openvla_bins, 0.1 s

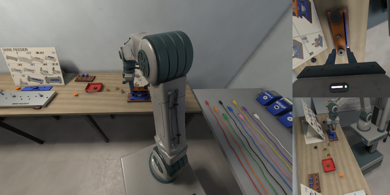R -98 -76 671, 0 68 73, -2 73 -68, 34. Camera 556, 0 -68 -73

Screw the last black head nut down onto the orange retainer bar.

128 128 128 128 99 97 80
